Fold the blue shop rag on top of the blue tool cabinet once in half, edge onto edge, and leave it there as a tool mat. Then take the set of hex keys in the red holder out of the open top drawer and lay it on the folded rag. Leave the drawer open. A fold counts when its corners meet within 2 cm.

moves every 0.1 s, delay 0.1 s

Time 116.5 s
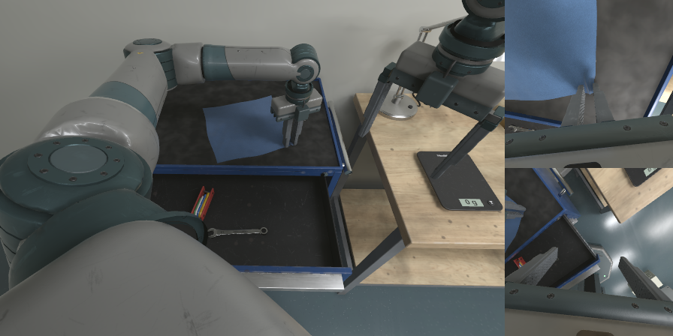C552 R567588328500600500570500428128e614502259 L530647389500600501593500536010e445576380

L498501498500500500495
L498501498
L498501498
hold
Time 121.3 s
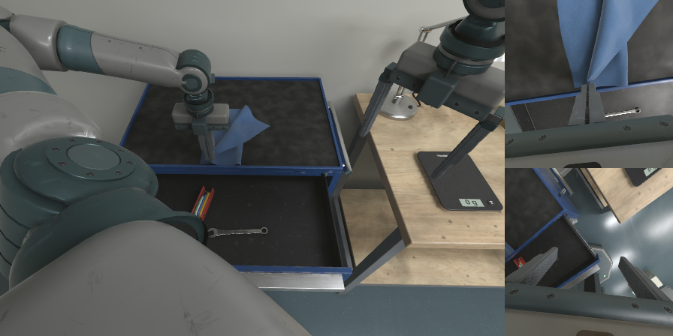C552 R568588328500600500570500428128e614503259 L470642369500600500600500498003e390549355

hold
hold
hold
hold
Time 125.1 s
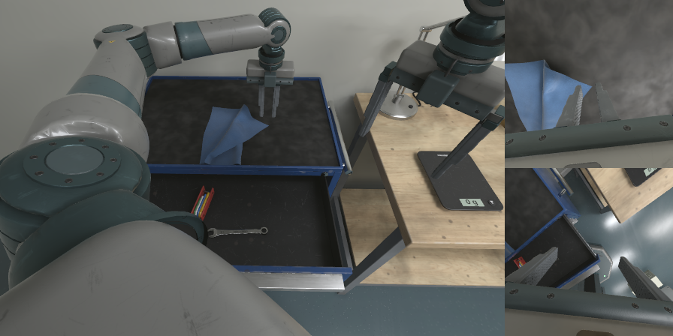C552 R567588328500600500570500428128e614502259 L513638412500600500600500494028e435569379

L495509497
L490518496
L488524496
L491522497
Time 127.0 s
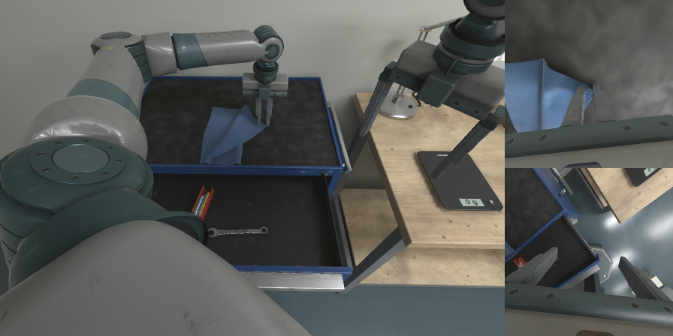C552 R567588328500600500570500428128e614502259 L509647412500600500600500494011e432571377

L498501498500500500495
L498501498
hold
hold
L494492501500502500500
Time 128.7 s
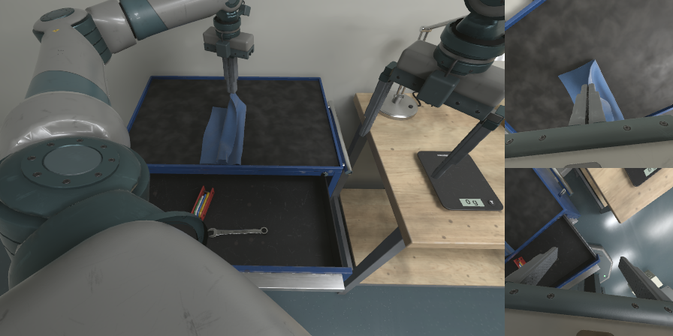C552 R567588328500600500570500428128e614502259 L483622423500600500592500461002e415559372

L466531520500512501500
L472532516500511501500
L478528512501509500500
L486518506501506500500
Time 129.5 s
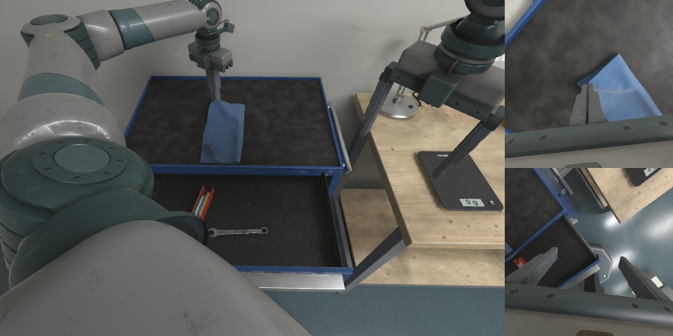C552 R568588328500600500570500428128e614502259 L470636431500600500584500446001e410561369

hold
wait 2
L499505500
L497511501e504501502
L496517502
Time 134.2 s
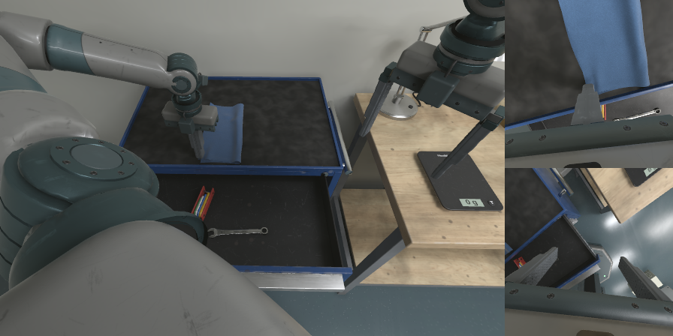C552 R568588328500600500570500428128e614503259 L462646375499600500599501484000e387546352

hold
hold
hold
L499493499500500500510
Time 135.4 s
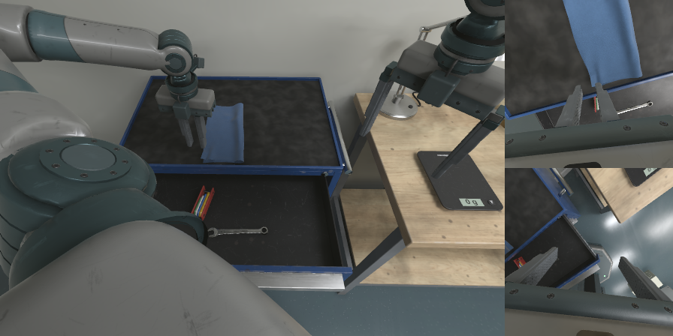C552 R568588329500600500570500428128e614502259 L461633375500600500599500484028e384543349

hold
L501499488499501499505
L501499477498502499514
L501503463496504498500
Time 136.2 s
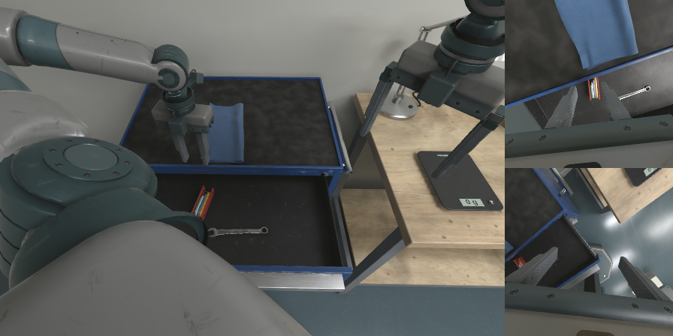C552 R568588329500600500570500428128e614502259 L462637361503600494598496479049e382541347

L501548470
L500548482498501499500
L500541490
L499527495
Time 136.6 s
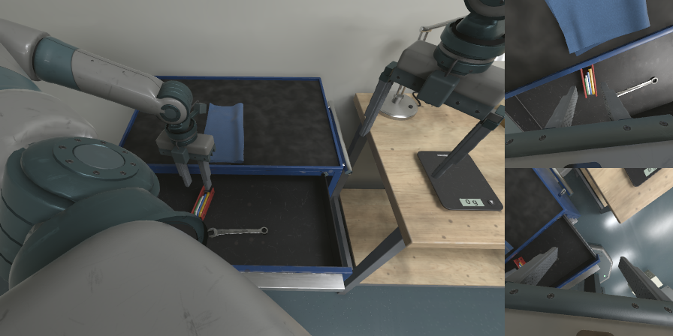C552 R568588329500600500570500428128e614502259 L463653352504599490597494477049e385545350

L500513497
hold
hold
hold
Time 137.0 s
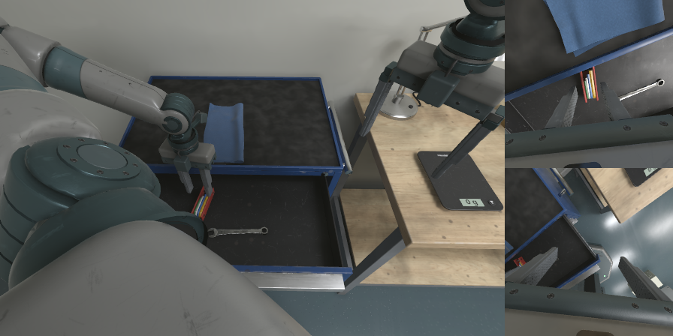C552 R568588328500600500570500428128e614502259 L463658351504599490597493477049e387547352

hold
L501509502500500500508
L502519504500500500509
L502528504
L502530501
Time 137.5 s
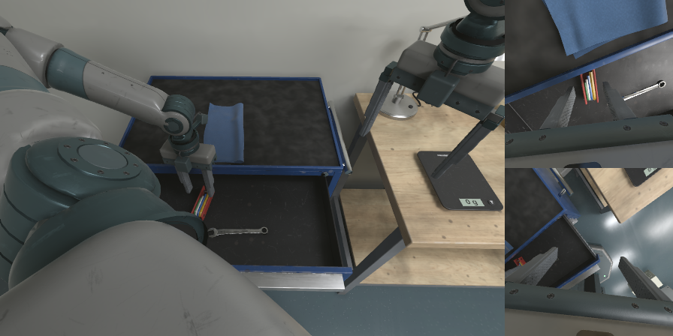C552 R568588329500600500570500428128e614502259 L463660352504599490597493477058e387549353

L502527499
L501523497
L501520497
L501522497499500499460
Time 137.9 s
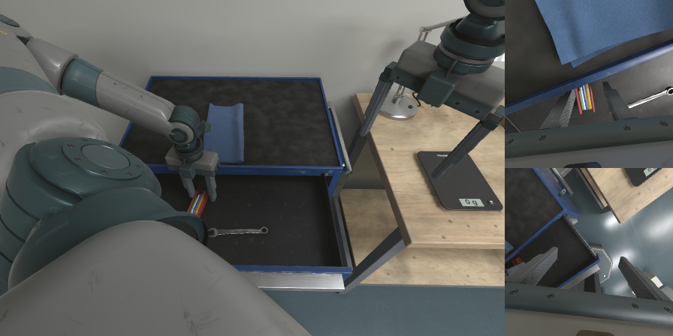C552 R568588329500600500570500428128e614503260 L463667353503600491597495477058e390553356

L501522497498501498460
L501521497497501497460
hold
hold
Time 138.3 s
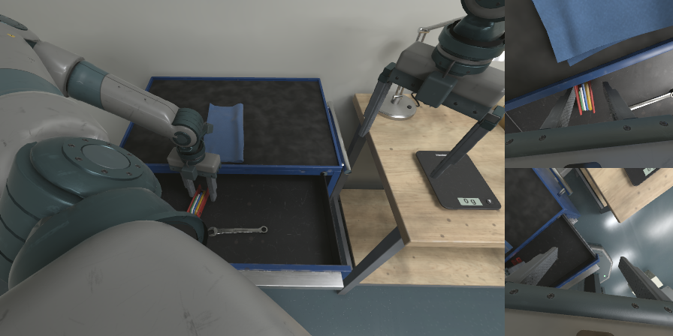C552 R568588330500600500570500428128e614503262 L463668355500600494597499477058e391555359

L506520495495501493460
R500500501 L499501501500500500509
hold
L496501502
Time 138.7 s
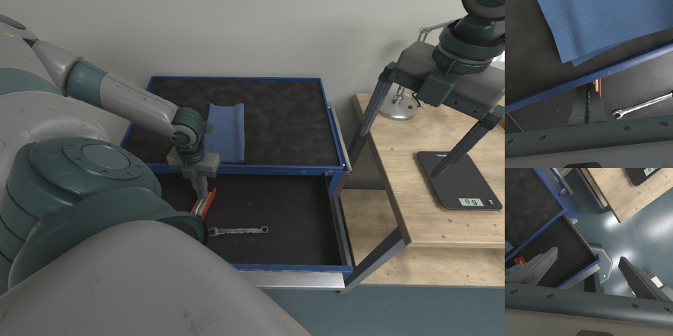C552 R568588329500600500570500428128e614503261 L463667354501600494597498476015e392554358

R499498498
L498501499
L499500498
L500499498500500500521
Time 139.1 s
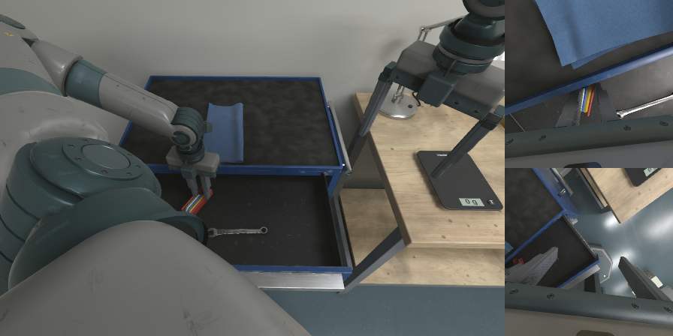C552 R567588329500600500570500428128e614503260 L462667354499600495597500477028e391554357

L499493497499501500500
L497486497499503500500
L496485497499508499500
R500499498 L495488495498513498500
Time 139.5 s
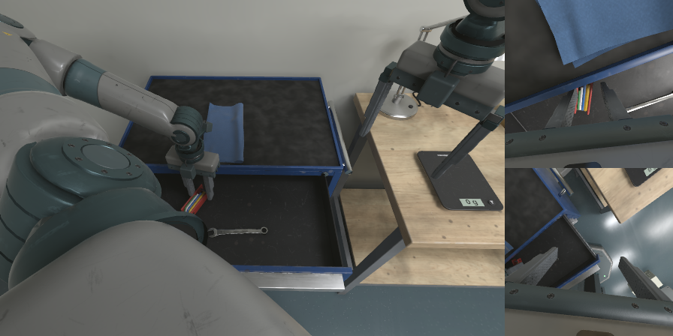C552 R568588328500600500570500428128e614503259 L462666353499600494597500476049e391553356

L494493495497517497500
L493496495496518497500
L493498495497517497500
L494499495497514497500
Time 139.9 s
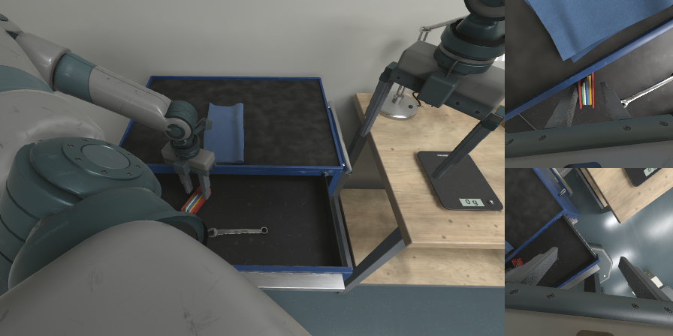C552 R568588329500600500570500428128e614503259 L460663353500600491592496460049e388550354

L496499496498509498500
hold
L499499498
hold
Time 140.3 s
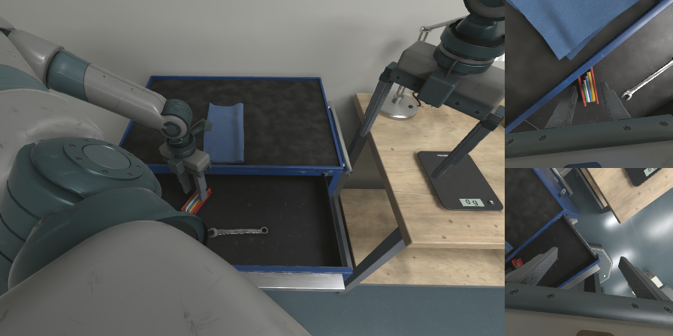C552 R568588329500600500570500428128e614503259 L459663352502599489586493449049e387548353

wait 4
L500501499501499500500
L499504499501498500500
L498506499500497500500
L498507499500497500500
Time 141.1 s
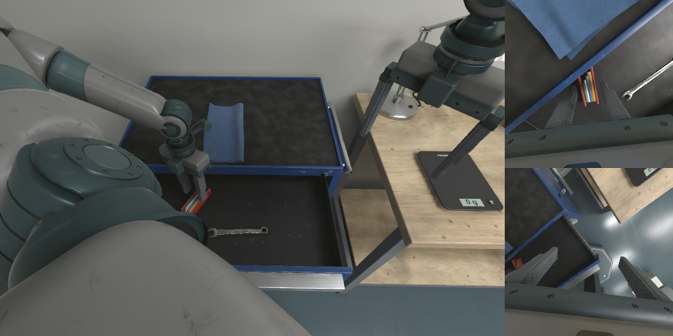C552 R568588329500600500570500428128e614503259 L458663352502599489586493450049e387548353

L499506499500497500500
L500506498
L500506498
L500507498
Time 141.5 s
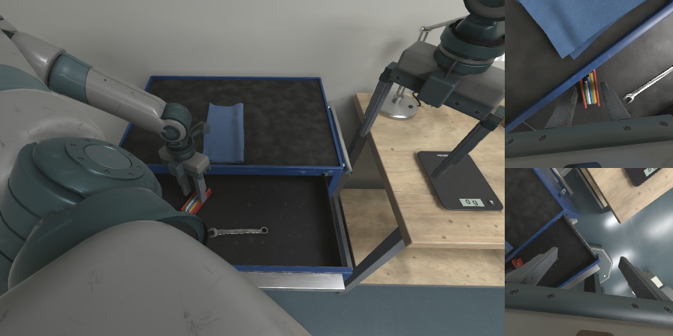C552 R568588329500600500570500428128e614503259 L458666352502599489588493453049e388549353

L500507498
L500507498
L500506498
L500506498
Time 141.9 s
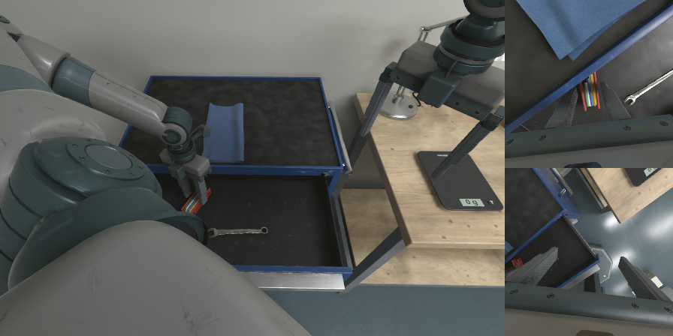C552 R568588329500600500570500428128e614503259 L458668351502599489588493453049e388550354

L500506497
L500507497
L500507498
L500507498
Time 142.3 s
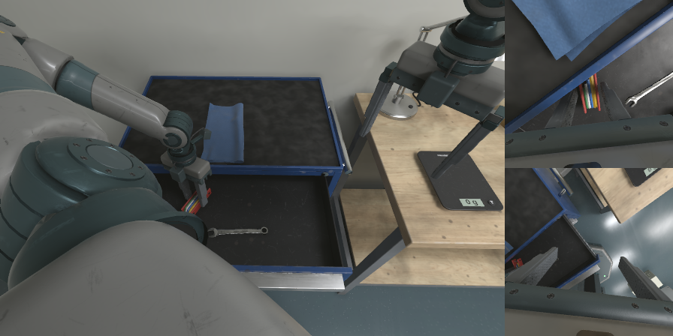C552 R568588329500600500570500428128e614503259 L458671351502599489588493453049e389551355

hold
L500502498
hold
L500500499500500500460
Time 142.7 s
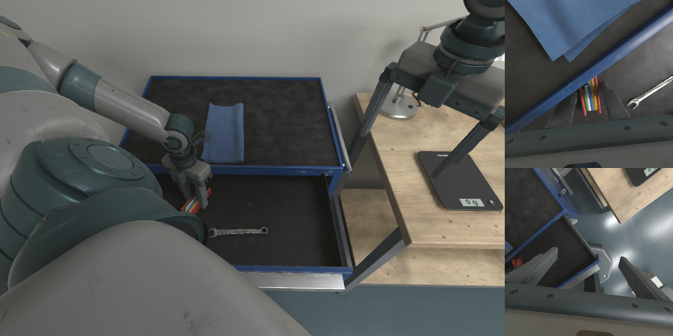C552 R568588329500600500570500428128e614503259 L458673351502599489588493453049e390553355

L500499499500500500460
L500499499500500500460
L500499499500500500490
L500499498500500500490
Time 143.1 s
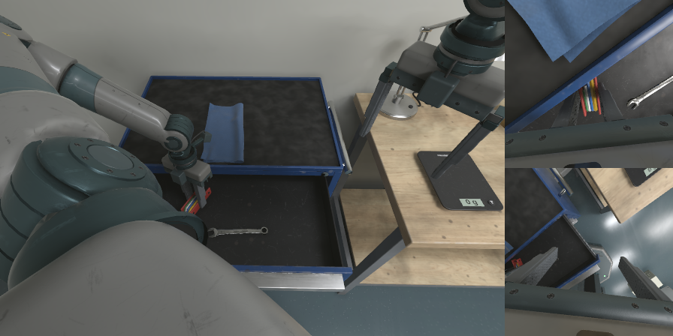C552 R568588329500600500570500428128e614503259 L458673351502599489588493453036e390553355

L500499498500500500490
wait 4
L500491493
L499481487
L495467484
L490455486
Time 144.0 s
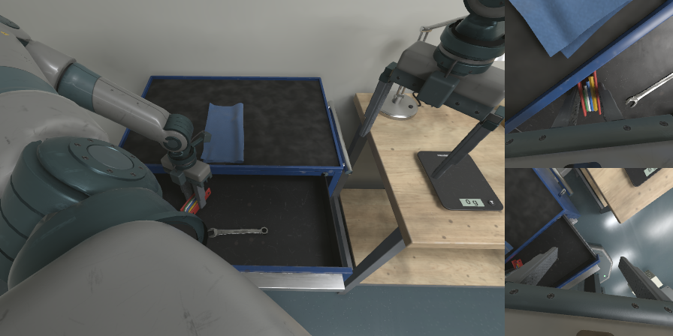C552 R568588328500600500570500428128e614503259 L458671349502599488588493453036e389551355

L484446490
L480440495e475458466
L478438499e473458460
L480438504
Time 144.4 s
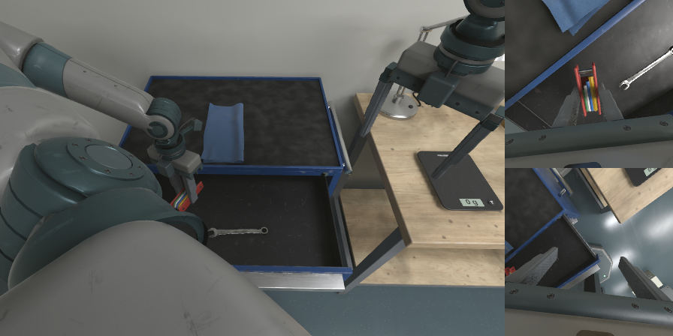C552 R568588328500600500570500428128e614503259 L453655346502599489588493453036e382540347

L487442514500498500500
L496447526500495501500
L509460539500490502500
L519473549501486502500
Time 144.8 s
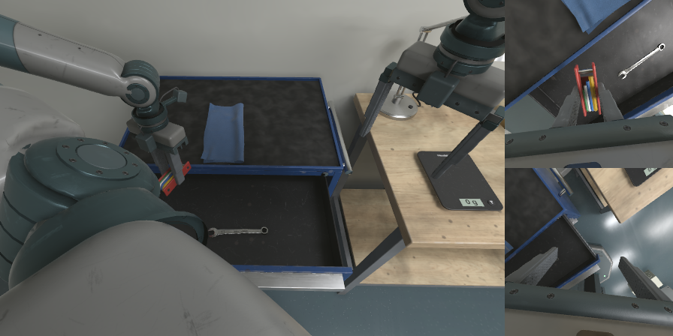C552 R568588329500600500570500428128e615503260 L449636350502599489589493455036e376528336

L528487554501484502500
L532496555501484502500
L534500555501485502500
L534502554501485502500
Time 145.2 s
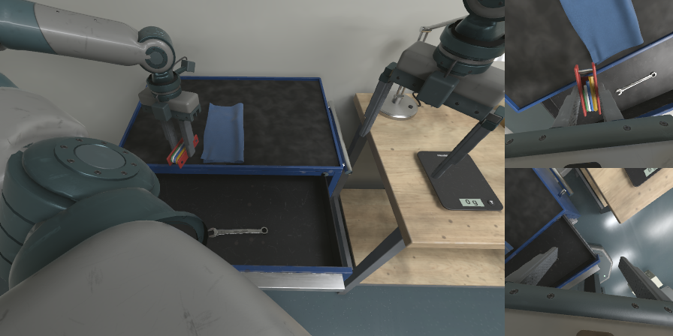C552 R568588329500600500570500428128e614503259 L456630367501599489595495470036e380535343

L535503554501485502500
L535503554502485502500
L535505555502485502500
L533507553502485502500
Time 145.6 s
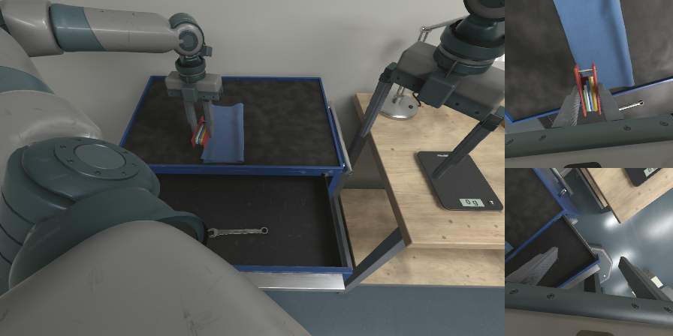C552 R568588328500600500570500428128e615503259 L467631385501599489599498486036e391548356

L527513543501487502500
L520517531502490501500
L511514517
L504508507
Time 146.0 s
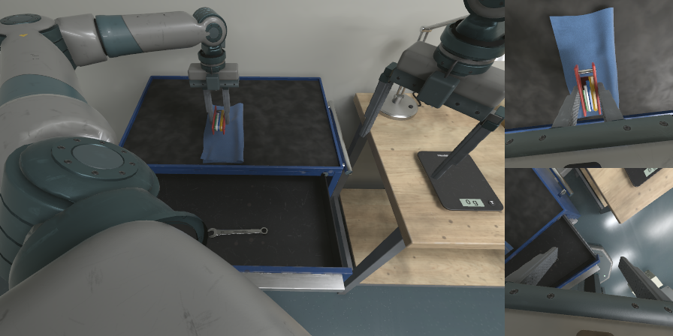C552 R568588328500600500570500428128e614502259 L476635401500599490600500501036e402559364

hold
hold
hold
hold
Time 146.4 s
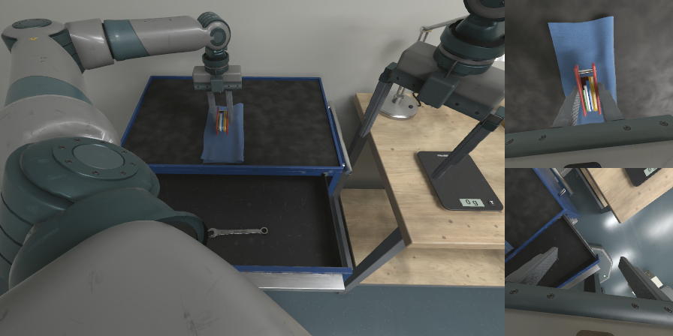C552 R568588328500600500570500428128e614502259 L477638403501600491600500503036e404561366

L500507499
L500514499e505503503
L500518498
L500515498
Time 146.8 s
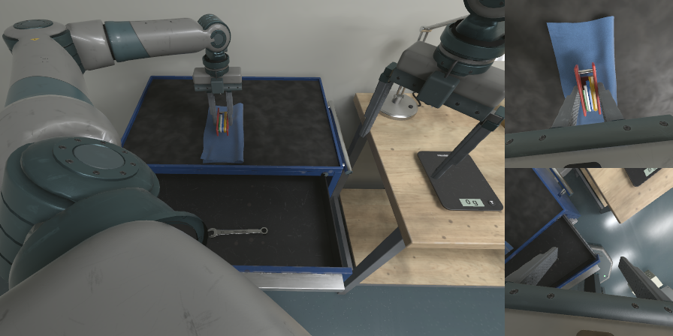C552 R568588328500600500570500428128e614503259 L477640403501600491600500503036e404561366

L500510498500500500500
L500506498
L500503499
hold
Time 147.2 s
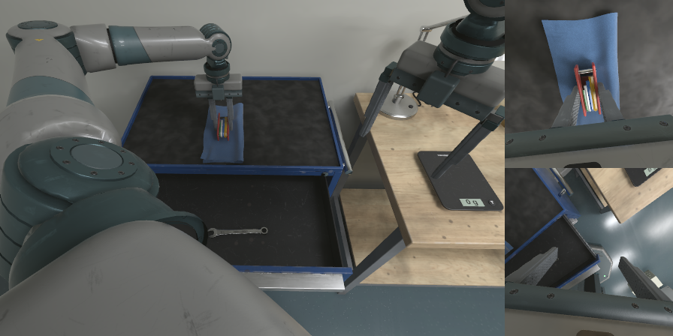C552 R568588328500600500570500428128e614502259 L477644403500600491600500503036e404562366

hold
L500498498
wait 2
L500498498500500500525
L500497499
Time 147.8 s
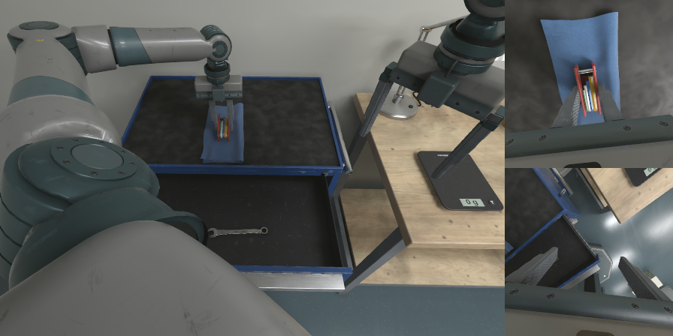C552 R568588328500600500570500428128e614502259 L477645403500600491600500503036e405562366

hold
L500495499
L500487499
L500477500
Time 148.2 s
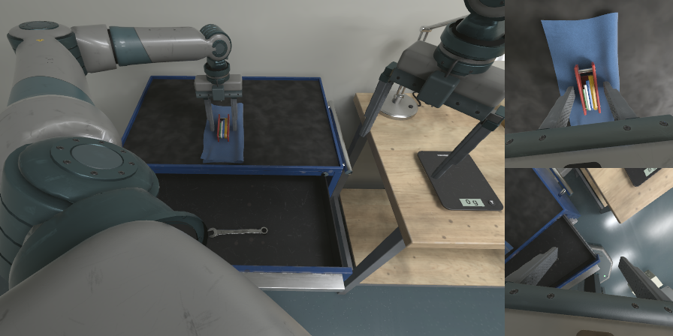C552 R568588328500600500570500428128e614502259 L477645403500600491600500503061e405562366

L500462500
L499451496
L498444484
L496443472
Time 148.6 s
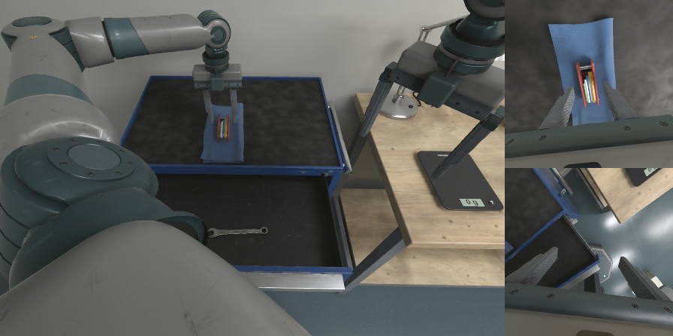C552 R568588328500600500570500428128e614502259 L477635403501600491600500503061e404560366

L495450463
L495459461
L496469466
L497477474
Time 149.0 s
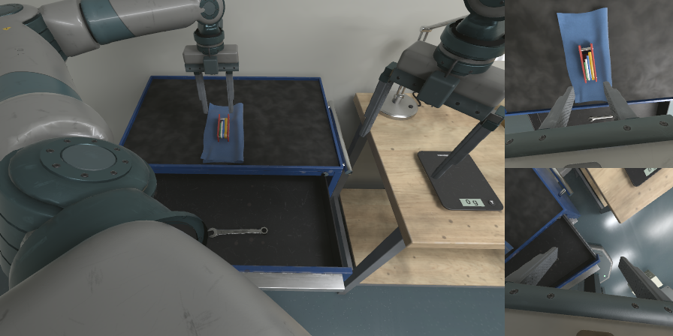C552 R568588328500600500570500428128e614502259 L476618394501600492600500503061e399554363

L498486483
hold
hold
hold
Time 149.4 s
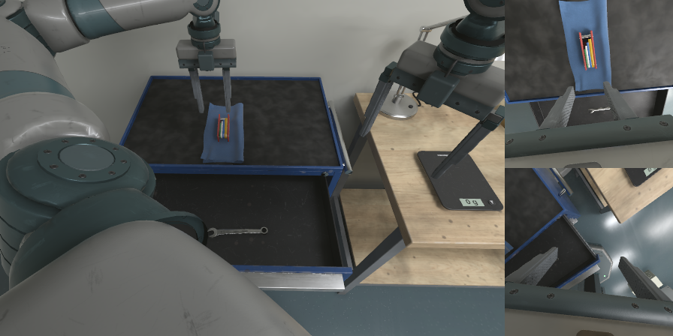C552 R568588329500600500570500428128e614503259 L475613388500600491600500503061e396551361

hold
hold
hold
hold
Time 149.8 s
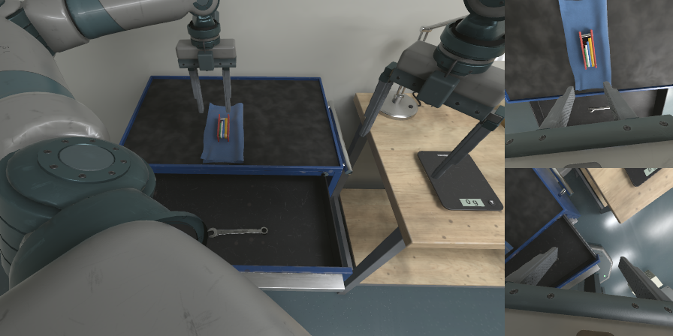C552 R568588328500600500570500428128e614503259 L475613387500600491600500503061e396551361

hold
hold
hold
hold
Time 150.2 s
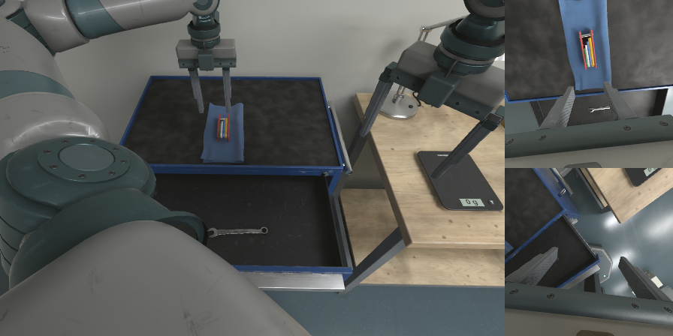C552 R568588328500600500570500428128e614503259 L475613387500600491600500503061e396551361

done
